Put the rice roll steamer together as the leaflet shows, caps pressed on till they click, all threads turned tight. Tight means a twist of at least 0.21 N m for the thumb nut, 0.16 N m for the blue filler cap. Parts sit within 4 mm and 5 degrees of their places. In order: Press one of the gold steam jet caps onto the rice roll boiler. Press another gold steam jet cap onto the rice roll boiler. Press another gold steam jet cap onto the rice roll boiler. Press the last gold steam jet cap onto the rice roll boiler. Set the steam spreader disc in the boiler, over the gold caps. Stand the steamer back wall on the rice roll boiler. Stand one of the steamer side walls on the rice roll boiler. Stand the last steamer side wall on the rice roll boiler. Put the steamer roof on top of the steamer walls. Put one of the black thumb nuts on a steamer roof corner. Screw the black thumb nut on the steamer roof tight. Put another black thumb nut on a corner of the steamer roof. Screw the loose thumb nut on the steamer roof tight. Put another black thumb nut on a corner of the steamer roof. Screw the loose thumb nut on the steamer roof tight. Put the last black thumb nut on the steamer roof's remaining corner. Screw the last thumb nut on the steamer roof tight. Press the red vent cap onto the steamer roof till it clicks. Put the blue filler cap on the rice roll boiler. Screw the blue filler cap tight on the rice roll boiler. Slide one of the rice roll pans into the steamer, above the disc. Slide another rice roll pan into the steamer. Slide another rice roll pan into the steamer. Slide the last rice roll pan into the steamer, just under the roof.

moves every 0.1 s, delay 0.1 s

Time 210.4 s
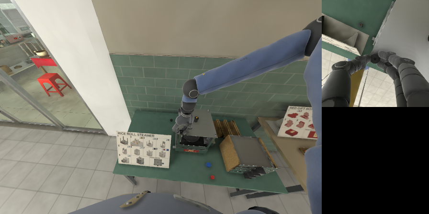C546 R537665353500600500598500519016t500477676i515516678m485514678e627520346

R499498500500549499500t500521491m500486494
R499498500500550500500e506509498
R499498500500549500500
R499498500500549500500
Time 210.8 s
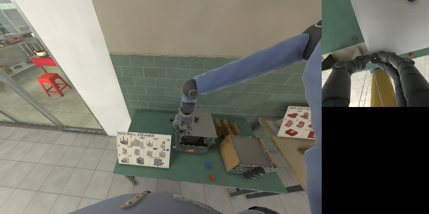C546 R537665353500600500587500450016t500477676i515516678m485514678e628523346

R500498500500550499500e507509498
R500498500500550499500
R500498499500550499500e506507498
R500498499501549500500
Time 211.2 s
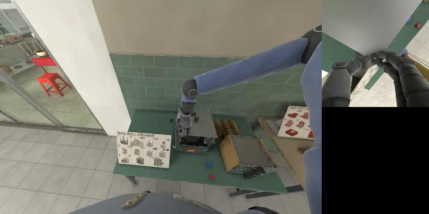C546 R537665353500600500532500405016t500477676i515516678m485515678e630526346

R500498499501549500500e505507498
R500498499500549499500
R500498499500549499500
R500498499500549500500e506508497
